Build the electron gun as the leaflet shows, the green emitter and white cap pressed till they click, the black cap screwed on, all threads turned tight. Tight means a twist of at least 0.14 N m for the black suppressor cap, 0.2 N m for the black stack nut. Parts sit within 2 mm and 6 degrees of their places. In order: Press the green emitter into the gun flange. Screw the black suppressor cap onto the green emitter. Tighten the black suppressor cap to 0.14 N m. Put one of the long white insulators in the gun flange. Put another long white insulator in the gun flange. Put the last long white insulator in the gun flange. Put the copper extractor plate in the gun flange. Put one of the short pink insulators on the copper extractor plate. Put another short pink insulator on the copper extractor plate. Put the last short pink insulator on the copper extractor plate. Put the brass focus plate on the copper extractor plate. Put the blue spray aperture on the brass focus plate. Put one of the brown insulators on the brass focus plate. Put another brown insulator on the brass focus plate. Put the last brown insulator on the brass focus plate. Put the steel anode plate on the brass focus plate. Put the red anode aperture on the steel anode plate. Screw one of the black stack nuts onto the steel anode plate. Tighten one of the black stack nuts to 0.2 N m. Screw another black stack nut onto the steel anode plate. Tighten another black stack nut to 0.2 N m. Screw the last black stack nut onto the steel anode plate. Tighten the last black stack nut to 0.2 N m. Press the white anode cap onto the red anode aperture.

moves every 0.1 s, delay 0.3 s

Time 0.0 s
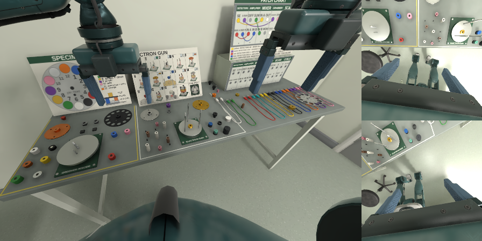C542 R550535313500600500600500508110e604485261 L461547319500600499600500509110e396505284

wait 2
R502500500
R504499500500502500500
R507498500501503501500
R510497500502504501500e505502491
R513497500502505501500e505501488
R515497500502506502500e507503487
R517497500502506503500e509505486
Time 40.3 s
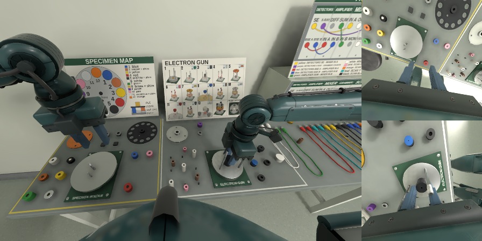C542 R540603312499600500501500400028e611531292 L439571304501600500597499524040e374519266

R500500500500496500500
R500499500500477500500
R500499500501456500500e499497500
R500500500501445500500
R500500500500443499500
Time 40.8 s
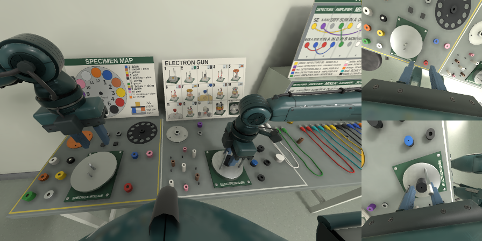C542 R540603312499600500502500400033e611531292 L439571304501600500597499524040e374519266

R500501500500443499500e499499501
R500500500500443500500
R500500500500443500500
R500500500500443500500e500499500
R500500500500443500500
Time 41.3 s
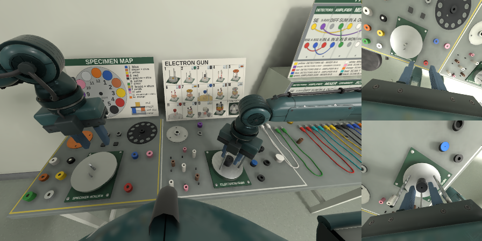C542 R540603312499600500581500442033e611531292 L439571304501600500597499524040e374520267

R500500500500443499500
R500500500501443499500e499500501
R500500500501443500500
R500500500500443500500e499498500
R500500500500443500500
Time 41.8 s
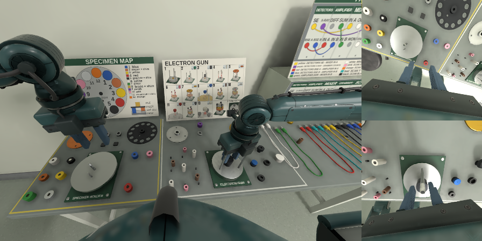C542 R540603312499600500591501541033e611531292 L439571304501600500597499524040e374520267

R500500500500443500500
R500500500500443499500e500498501
R500500500501443499500
R500500500501443500500
R500500500500443500500e499499500
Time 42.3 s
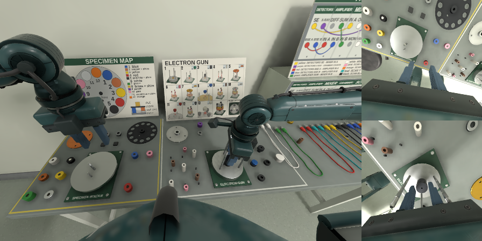C542 R540602312499600500510500599033e611531291 L439571304501600500597499524040e374519266

R500500500500443500500
R500500500500443500500
R500500500501443500500e499499500
R501500500501443499500
R500500500501442499500
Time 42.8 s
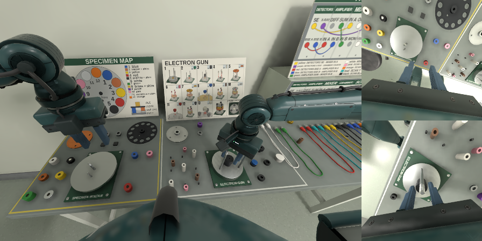C542 R540602312499600500419499559033e610530292 L439571304501600500597499524040e374519266

R500500500500443500500
R500500500500443500500e499498500
R500500500500443500500
R500500500500446500500
R500500500500466500500
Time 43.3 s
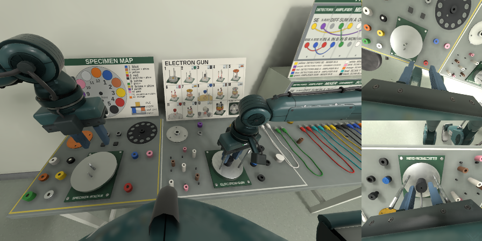C542 R540603312499600500408499460033e611530292 L439571304501600500597499524040e374519266

R500500500500491500467
R500500500500521500500
R500500500500544500500e500497500
R500500500500555500500
R500500500500557500500
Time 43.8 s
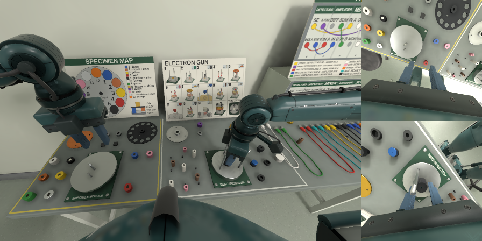C542 R540603312499600500456499410029e611530292 L439571304501600500597499524040e374520267

R500500500500557500500e501500500
R500500499500558501500
R500500499499558501500
R499500499499557501500e500499500
R499500499499557501500
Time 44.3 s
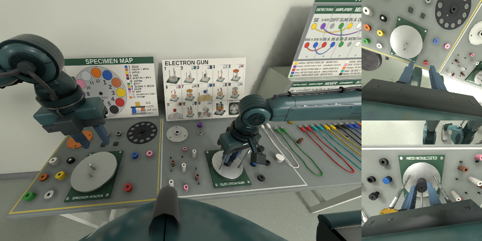C542 R540603312499600500402500481027e610530292 L439571304501600500597499524040e374519266

R499500500500557500500
R499500500500557500500e500500501
R499500500500557501500
R499500500500558501500
R499500500500558501500e499498500
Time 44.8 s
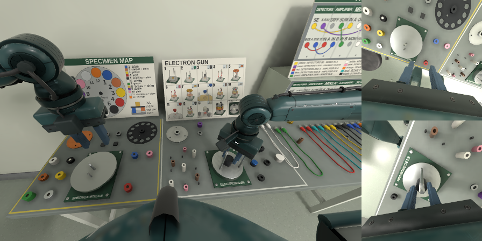C542 R540603312500600500435500576027e610530292 L439571304501600500597499524040e374519266

R499500500500557501500
R499500500500557501500
R499500500500557501500
R499500500500557501500e499499500
R499500501500557501500
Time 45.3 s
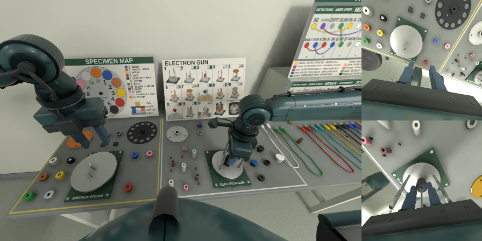C542 R540603312500600500532500595027e610530292 L439571304501600500597499524040e374520267

R499500501500557501500
R499500501500557501500
R499500501500557501500e500500500
R499500501500558501500
R500500501500558501500
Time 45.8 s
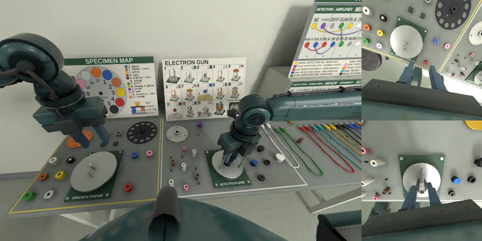C542 R540602312500600500598500520027e610530292 L439570304501600500597499524040e374519267

R500500501501557501500e500500499
R500500501501557501500
R500500501501557501500
R500500501500554501500e501500499
R500500500500534500500
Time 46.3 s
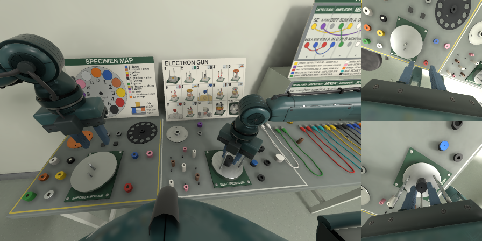C542 R540603312500600499566500425027e610531292 L439571304501600500597499524040e374519267

R500500500500513500500
hold
hold
R500500500500478500510
R500500500500457500506
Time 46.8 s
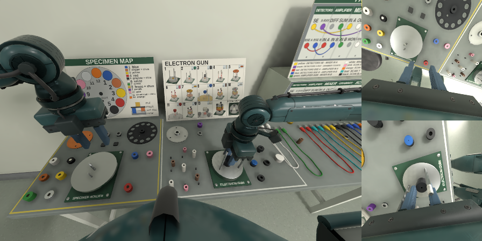C542 R540603312499600500501500400027e611531292 L439571304501600500597499524040e374520267

R500500500501448499500
R500500500501447500500e499498500
R500500500500446500500
R500500500500447500500
R500501500500447499500
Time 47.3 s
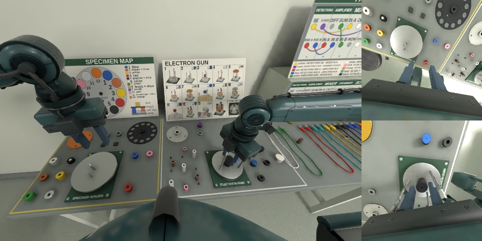C542 R540603312499600500547500412033e611532292 L439571304501600500597499524040e374520267

R500500500500447499500e499497501
R500500500500447500500
R500500500500448500500
R500500500500448500500e500500500
R500500500500447500500
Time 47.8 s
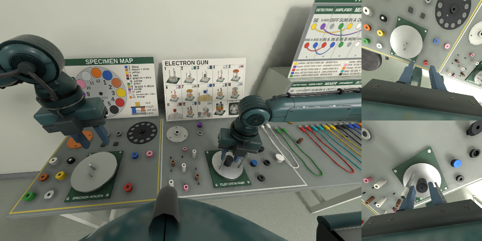C542 R540603312499600500599501490033e610531292 L439571304501600500597499524040e374519266

R500500500501447500500e499497500
R501500500501447499500
R500500500500447499500
R500500500500450500500
R500500500500468500500
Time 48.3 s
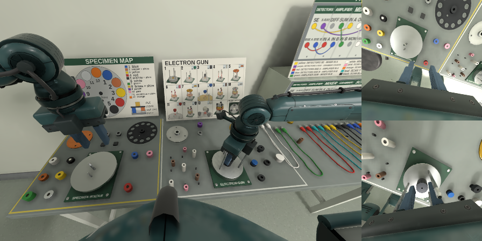C542 R540603312499600500565501576033e611530292 L439571304501600500597499524040e374519266

R500500500500492500466
R500500500500520500500e500497500
R500500500500542500500
R500500500500553500500
R500500500500555500500e500499500
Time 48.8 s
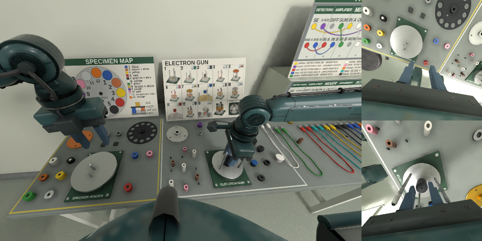C542 R540603312499600500506500600031e611531292 L439571304501600500597499524040e374520267

R500500500500555500500
R500500500500555500500
R500500500500555501500
R500500500500554501500e501499499
R500500500500554501500
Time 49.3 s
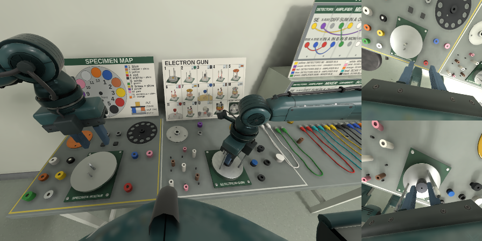C542 R540603312500600500581500559028e610530292 L439570304501600500597499524040e374519266

R499500500500551501500
R499500500500533501500
R499500500500514500500
hold
hold
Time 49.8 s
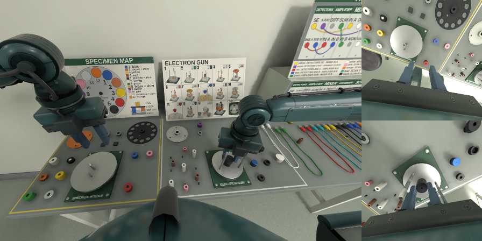C542 R540603312500600500594500467029e611531292 L439571304501600500597499524040e374519267

R500500500500520501500
R499500500500537501500e499498500
R500500500500530500500
hold
hold
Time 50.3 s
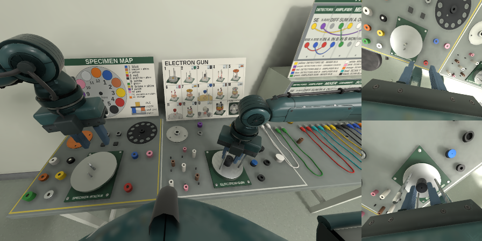C542 R540603312499600500584501446028e611531292 L439571304501600500597499524040e374519267

hold
R500500500500501501510
R500500500500501501505
hold
hold
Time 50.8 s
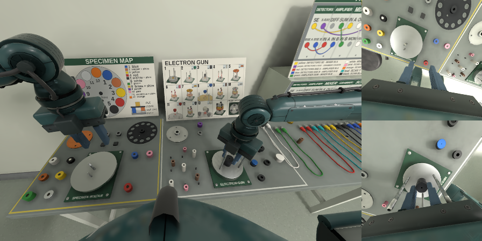C542 R540603312500600500568500427028e610531292 L439570304501600500597499524040e374519266

R499497500500499499500
R499490501500498499500
R492484504500496500500
R482481507500494500500
R470485511500491500497
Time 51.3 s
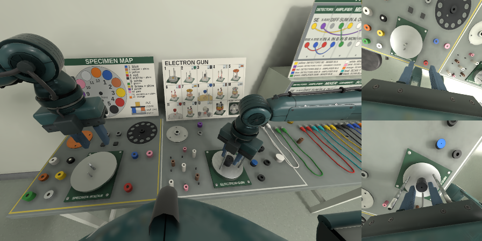C542 R540602312500600500568500427033e611530292 L439570304501600500597499524040e374519266

R461492515500489500500
R457501516500489500500
R458507516500490500500e457500528
R463511514500491500500e463501522
R471513511500492501500
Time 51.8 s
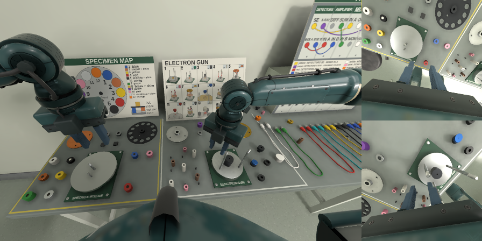C542 R526595317500600500578500437030e601526300 L439571304501600500597500524040e374519267

R481513507500494501500
R490510505500496501500
R496507502
hold
hold
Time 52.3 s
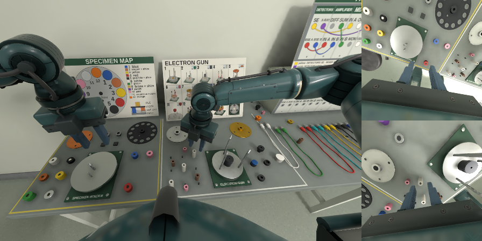C542 R511601323499600499586500449030e583528311 L439571304501600500597500524040e374519266

hold
hold
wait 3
R500508500
R500515500
R500517499500500499500
